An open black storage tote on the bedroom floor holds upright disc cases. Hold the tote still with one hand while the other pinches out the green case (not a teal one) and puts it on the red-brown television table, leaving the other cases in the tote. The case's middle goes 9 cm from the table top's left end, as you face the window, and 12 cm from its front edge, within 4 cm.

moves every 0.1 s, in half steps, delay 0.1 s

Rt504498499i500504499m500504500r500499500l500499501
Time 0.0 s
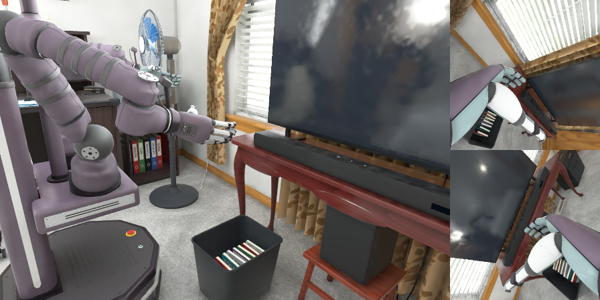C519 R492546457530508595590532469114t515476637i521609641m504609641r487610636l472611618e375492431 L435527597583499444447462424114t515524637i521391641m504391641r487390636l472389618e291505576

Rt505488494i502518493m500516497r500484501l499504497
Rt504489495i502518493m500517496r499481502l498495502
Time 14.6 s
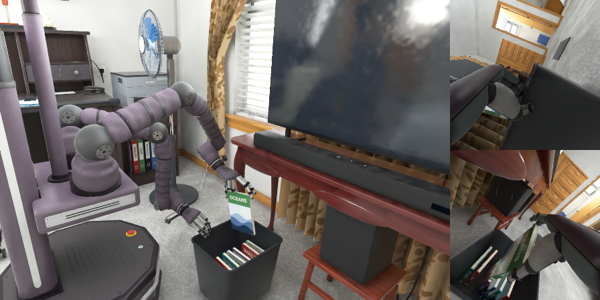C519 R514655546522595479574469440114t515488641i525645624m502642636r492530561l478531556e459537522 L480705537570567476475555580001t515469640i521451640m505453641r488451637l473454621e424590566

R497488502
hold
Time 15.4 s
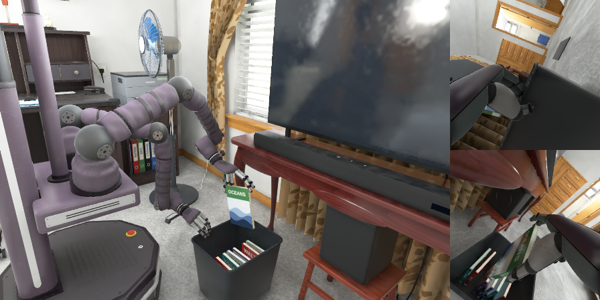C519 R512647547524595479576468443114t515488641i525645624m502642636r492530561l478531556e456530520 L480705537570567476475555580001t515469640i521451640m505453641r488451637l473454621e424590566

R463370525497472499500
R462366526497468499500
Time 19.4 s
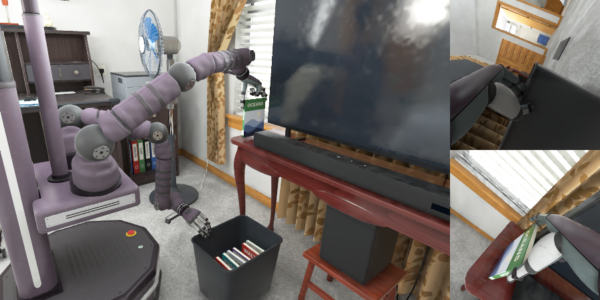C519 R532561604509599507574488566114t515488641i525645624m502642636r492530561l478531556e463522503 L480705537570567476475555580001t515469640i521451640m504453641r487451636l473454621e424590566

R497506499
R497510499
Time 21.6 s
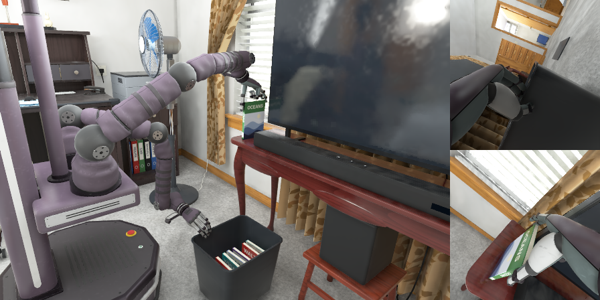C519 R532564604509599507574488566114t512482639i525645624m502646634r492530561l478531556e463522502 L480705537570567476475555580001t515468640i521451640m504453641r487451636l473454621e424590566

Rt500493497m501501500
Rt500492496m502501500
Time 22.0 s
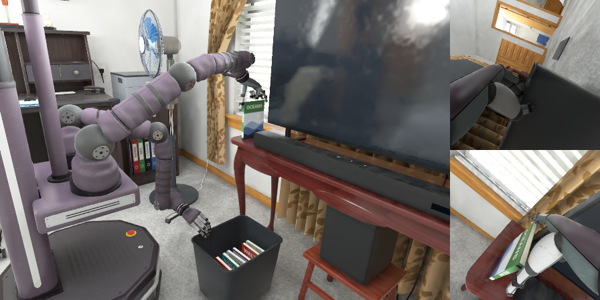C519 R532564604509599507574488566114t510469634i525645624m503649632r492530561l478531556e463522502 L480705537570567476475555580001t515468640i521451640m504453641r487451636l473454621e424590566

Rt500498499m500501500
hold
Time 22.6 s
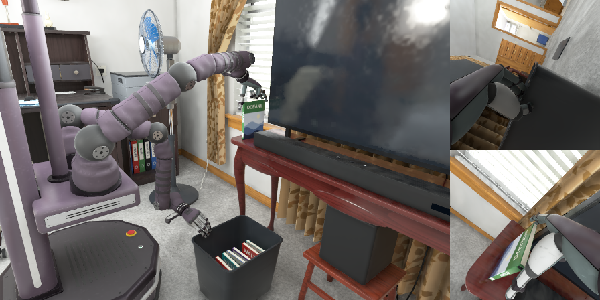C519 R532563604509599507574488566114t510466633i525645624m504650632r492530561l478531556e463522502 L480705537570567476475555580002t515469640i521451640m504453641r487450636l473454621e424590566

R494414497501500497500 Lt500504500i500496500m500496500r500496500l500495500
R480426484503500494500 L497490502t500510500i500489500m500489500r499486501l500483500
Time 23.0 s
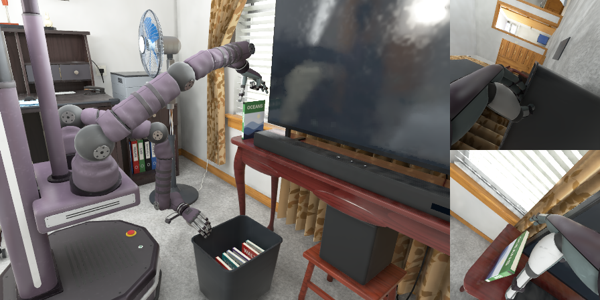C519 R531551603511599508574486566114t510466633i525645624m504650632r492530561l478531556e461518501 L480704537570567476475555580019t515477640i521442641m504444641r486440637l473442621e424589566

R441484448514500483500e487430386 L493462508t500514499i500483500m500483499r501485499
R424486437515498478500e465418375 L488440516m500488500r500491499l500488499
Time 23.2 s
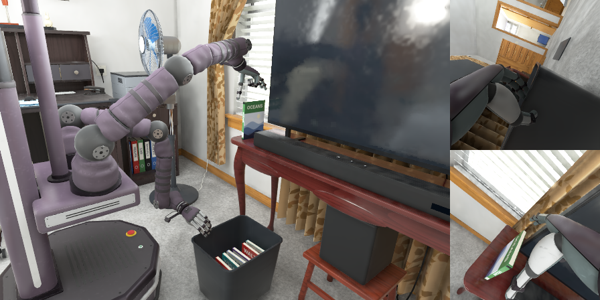C519 R528549599516598511574481565114t510466633i525645624m504650632r492530561l478531556e460512492 L480702538570567476475555580052t515494639i521425641m504429640r487425636l473426622e425586566

R412488428517498477500 L480422522l500494499
R407490423518498474500 L474412531r500499500
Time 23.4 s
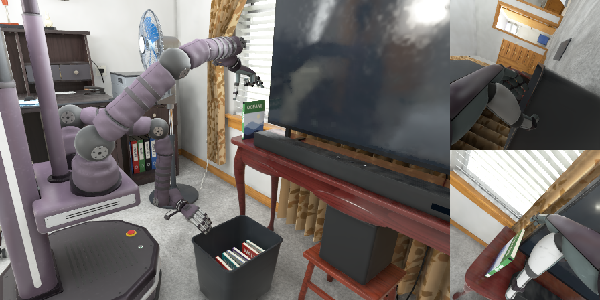C519 R524548596520597515573475564114t510466633i525645624m504650632r492530561l478531556e459508486 L479699538570567476475555580058t515496639i521421641m504423640r487421636l473421621e425584567

R411496426517500477500 L468414534
R420498435514500481500 L469424535
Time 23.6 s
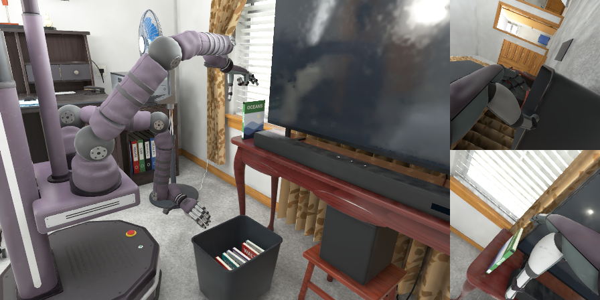C519 R515547589529593521570464562114t510466633i525645624m504650632r492530561l478531556e449497472 L477690541570567476475555580060t515496639i521421641m504421640r487420636l473418621e425573569

R432500444512498484500 L474434531
R448498456509498488500 L478450526
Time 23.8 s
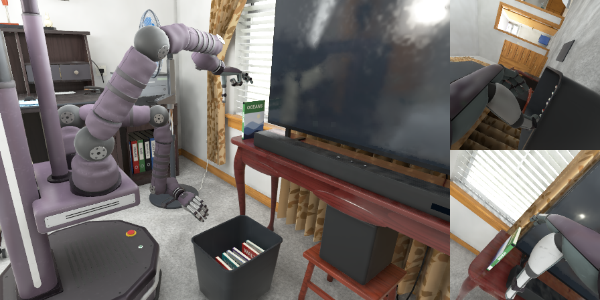C519 R509547583534590525567458561114t510466633i525645624m504650632r492530561l478531556e443493466 L474684544570567476475555580060t515496639i521421641m504421640r487420636l473418621e425568570

R463500466507500492500 L483462519
R476498481 L491476512e498480501
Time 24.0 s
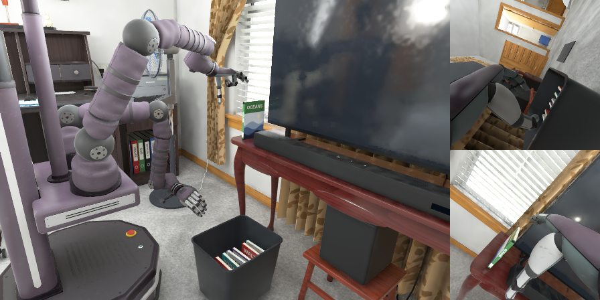C519 R506547581537589527566454560114t510466633i525645624m504650632r492530561l478531556e440492464 L473681546570567476475555580060t515496639i521421641m504421640r487420636l473418621e425566571

Le502494495
R495498498
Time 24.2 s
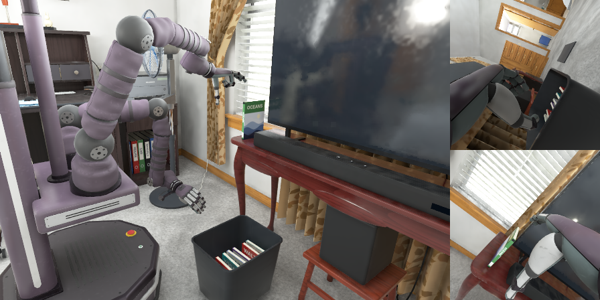C519 R504546579539588529565452559114t510466633i525645624m504650632r492530561l478531556e437490462 L472678547570567476475555580060t515496639i521421641m504421640r487420636l473418621e424563571

hold
hold
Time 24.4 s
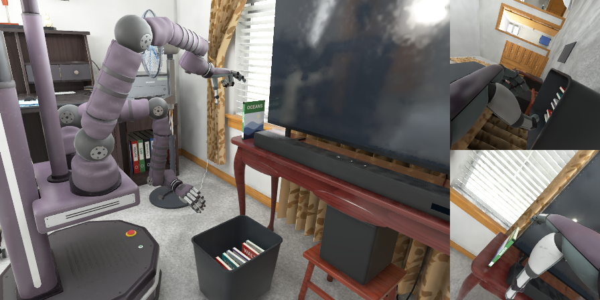C519 R504546578539588529565452559114t510466633i525645624m504650632r492530561l478531556e437490462 L472678547570567476475555580060t515496639i521421641m504421640r487420636l473418621e425563571

hold
hold
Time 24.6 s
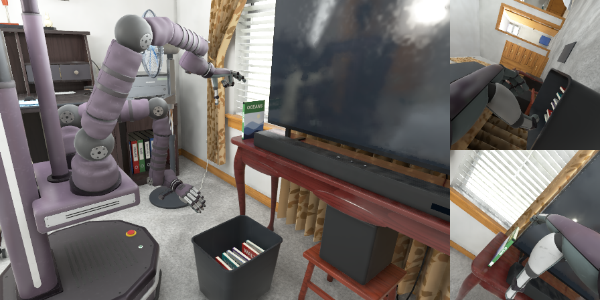C519 R504547578539588529565452559114t510466633i525645624m504650632r492530561l478531556e437490462 L472678547570567476475555580060t515496639i521421641m504421640r487420636l473418621e425563571

hold
hold
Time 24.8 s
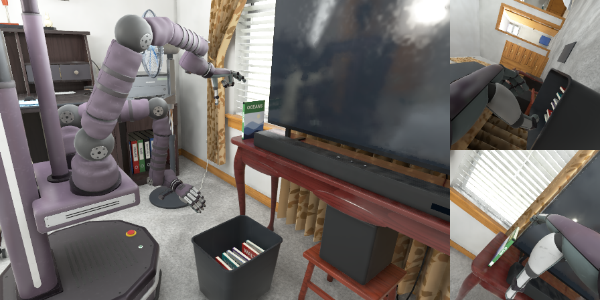C519 R504547578539588529565452559114t510466633i525645624m504650632r492530561l478531556e437490462 L472678547570567476475555580060t515496639i521421641m504421640r487420636l473418621e425563571

hold
hold
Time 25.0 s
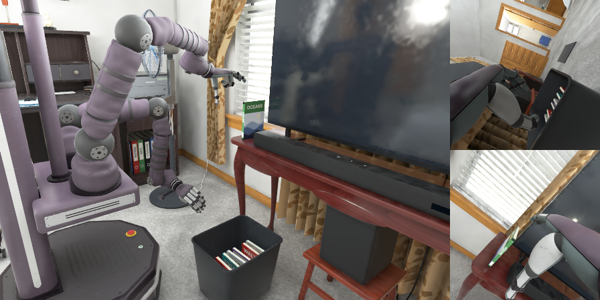C519 R504547578539588529565452559114t510466633i525645624m504650632r492530561l478531556e437490462 L472678547570567476475555580060t515496639i521421641m504421640r487420636l473418621e425563571

hold
hold
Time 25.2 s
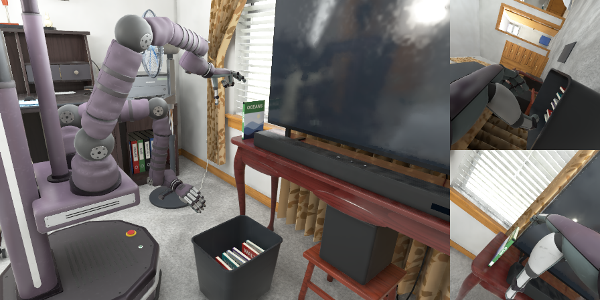C519 R504547578539588529565452559114t510466633i525645624m504650632r492530561l478531556e437490462 L472678547570567476475555580060t515496639i521421641m504421640r487420636l473418621e425563571

done
